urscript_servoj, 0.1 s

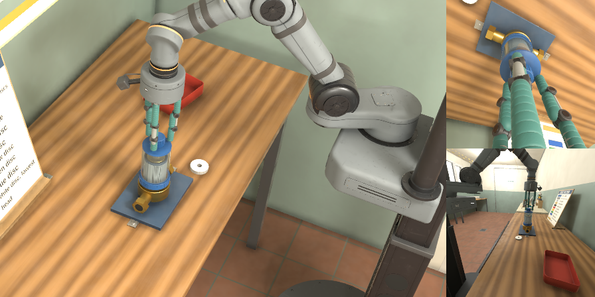R joints -30 6 32 94 -17 64 117, 553 241 205, 0 1 -100, -94 35 0, 46. Torso joints 825. Camera 17 1475 1394, 21 -71 -67, -92 -38 12
servoj([-0.5261, 0.1052, 0.5597, 1.6339, -0.2937, 1.1097, 2.0483])
rq_move(162)
set_torso([0.825])

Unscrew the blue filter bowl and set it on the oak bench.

servoj([-0.5243, 0.1029, 0.5599, 1.6337, -0.2937, 1.1098, 2.0401])
rq_move(198)
